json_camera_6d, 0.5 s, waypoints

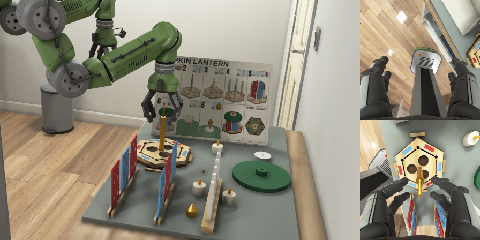R -57 -8 1354, -7 93 37, 97 14 -18, 46, tips 18 -31 147, 18 31 147, -18 31 146, -18 -31 147. L -277 -190 1591, -7 93 37, 65 32 -68, 126, tips 18 74 147, 18 -74 147, -18 -74 147, -18 74 147. Base. Camera 657, 7 -93 -37
{"right": {"position": [-0.057, -0.008, 1.354], "rotation": [0.222, -0.351, 0.910, 0.973, 0.142, -0.183], "gripper": 0.046, "thumb": [0.018, -0.031, 0.147], "index": [0.018, 0.031, 0.147], "middle": [-0.018, 0.031, 0.146], "ring": [-0.018, -0.031, 0.147]}, "left": {"position": [-0.277, -0.190, 1.591], "rotation": [0.754, -0.197, 0.627, 0.653, 0.323, -0.685], "gripper": 0.126, "thumb": [0.018, 0.074, 0.147], "index": [0.018, -0.074, 0.147], "middle": [-0.018, -0.074, 0.147], "ring": [-0.018, 0.074, 0.147]}, "base": [0.000, 0.000, 0.000]}

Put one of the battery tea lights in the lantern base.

{"right": {"position": [-0.040, -0.044, 1.389], "rotation": [0.256, -0.345, 0.903, 0.965, 0.154, -0.215], "gripper": 0.057, "thumb": [0.018, -0.037, 0.147], "index": [0.018, 0.037, 0.147], "middle": [-0.018, 0.037, 0.146], "ring": [-0.018, -0.037, 0.147]}, "left": {"position": [-0.277, -0.190, 1.591], "rotation": [0.754, -0.197, 0.627, 0.653, 0.323, -0.685], "gripper": 0.126, "thumb": [0.018, 0.074, 0.147], "index": [0.018, -0.074, 0.147], "middle": [-0.018, -0.074, 0.147], "ring": [-0.018, 0.074, 0.147]}, "base": [0.000, 0.000, 0.000]}
